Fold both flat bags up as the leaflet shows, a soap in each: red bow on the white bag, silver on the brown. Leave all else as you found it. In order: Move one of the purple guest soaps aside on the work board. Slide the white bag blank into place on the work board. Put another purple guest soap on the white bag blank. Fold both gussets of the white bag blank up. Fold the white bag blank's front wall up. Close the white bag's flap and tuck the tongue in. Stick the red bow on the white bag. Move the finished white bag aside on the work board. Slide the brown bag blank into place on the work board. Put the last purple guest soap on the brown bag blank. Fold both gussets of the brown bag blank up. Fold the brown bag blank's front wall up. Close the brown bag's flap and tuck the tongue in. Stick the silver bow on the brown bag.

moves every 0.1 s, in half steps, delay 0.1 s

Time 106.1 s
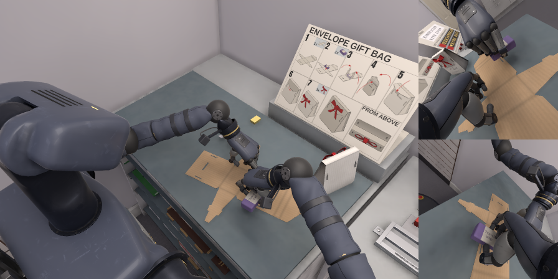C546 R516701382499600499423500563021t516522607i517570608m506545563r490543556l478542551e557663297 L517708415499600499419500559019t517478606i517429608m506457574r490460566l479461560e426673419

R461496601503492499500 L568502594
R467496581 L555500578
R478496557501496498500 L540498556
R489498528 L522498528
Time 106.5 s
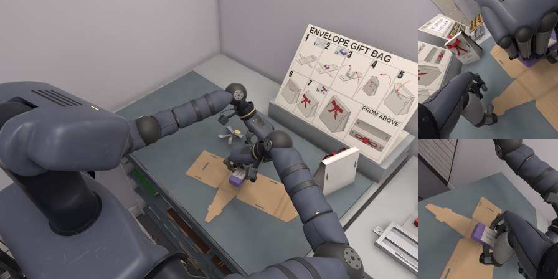C546 R509701401500600499420500560021t516522607i517570608m506545563r490543556l478542551e550662315 L530708433499600499419500559019t517478606i517429608m506457574r490460566l479461560e443662417

Ri502492497
hold
hold
R496516500502496501500
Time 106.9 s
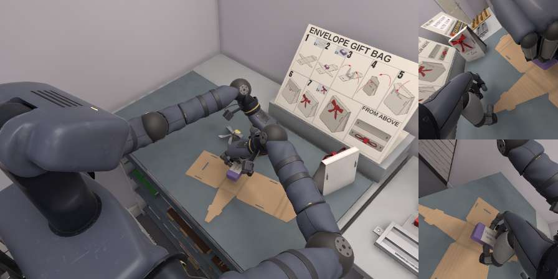C546 R508701403500600499419500559021t516522607i518570608m506545563r490543556l478542551e549662316 L532708435500600500419500559019t517478606i517429608m506457574r490460566l479461560e445661417

R492532502502492501500
R489542502502492501500t500504499i500493497
R491540503500492500500e490510505
R494532501
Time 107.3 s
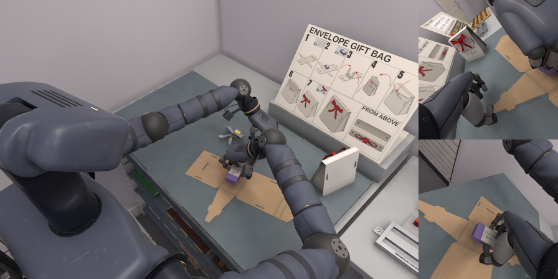C546 R506706404499600500417499555021t516522607i517570608m506545563r490543556l478542551e547665317 L532708435500600500419500559019t517478606i517429608m506457574r490460566l479461560e445661417

R497520501t500503499i501495498
R498512499t500501500i500498500 L500500500
R500504500t500499500i500501500
Rt500498500i500502500
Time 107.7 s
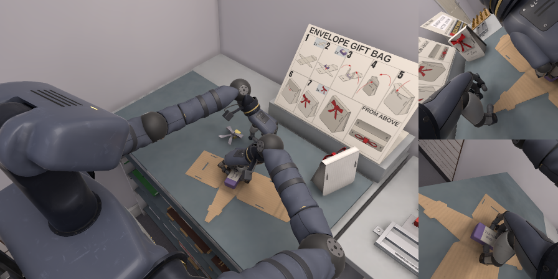C546 R505712404500600500415500553021t516522607i517570608m506545563r490543556l478542551e546666317 L532708435500600500419500558019t517478606i517429608m506457574r490460566l479461560e445661417

Rt499496500i500503500
Rt498496500i500504500
Rt499493504i499509504m500499505r500498504l501499504
Rm500499506r500499503l500499503
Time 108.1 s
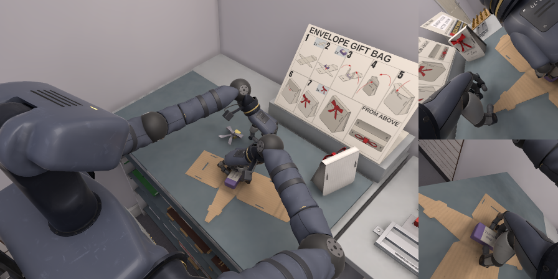C546 R506712404500600500415500553028t515517608i517575608m506545563r490543556l478541551e546666317 L532708435500600500419500558019t517478606i517429608m506457574r490460566l479461560e445661417

Ri499505503m500500506r500498506l501498506
Rm500500506r500499504l500499503
R496498495m500499505r500500504l500500503
R482488469r500500502l500500502
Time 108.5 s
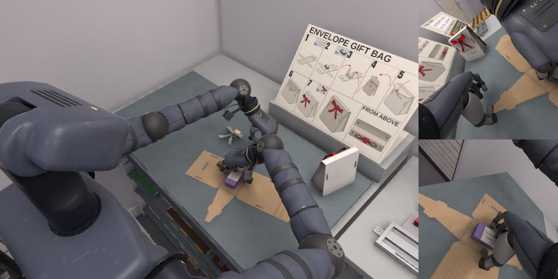C546 R506712404500600500416500553036t515512611i515582612m506544572r490541562l478539557e546666317 L532708435500600500419500558019t517478606i517429608m506457574r490460566l479461560e445661417

R464478441t501505495i501496495m500500502r500499503l501500503
R451482421t502509496i501493497
R446492413t500502500i500497500m500500499l501500500 L498500499
R445498412t500501499i500498499m499500500l500499500 L491508503500496500500
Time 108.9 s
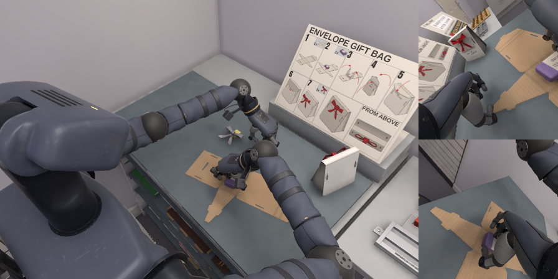C546 R497708391500600501416500554027t516518608i516576609m506543574r490540566l479539560e550668307 L532708435500600500419500559019t517478606i517429608m506457574r490460566l479461560e445661417

R447502416t500501498i500499498 L482516510501492498500
R449516420m500500501 L478520512501490498500
R456528431t501504499i501496499e504516457 L478522512500492500500
R474530459t500501499i500497499m500500499l501501500 L487524506500496500500
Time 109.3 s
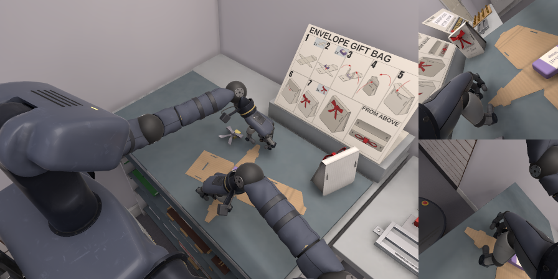C546 R488710375500600501416500554025t516519607i516575608m506543574r490540566l478538560e552671299 L529711437500600500416500555019t517478606i517429608m506457574r490460566l479461560e440664418

R493528486t500502500i500497500m500501500 L496526502500498500500
R501518498t500499500i500499500m500501500 L500518500
Rt500502500i500497500m500500498r500500498l500500498 L500506500
Rt500498500i500500501m500499500r500500501l500499500
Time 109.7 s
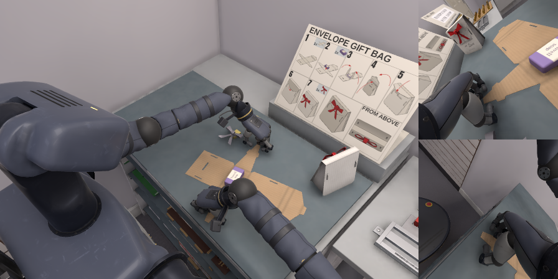C546 R484715370500600500416499554022t516521606i517572607m506544574r490540566l479539559e551673295 L528715438501600500415500553019t517478606i517429607m506457574r490460566l479461560e439666417

Rt500502500i500497500m500499499r500500499 Lt501496501i500504501
Rt501504499i501495499m500500497r500500497l500500498 Lt501488500i501511501
Rt500504499m500500497r500500497l501500497 Li501511501
Rt500504499i500496499m500500497r500500497l501501497 Lt500492500i500505500
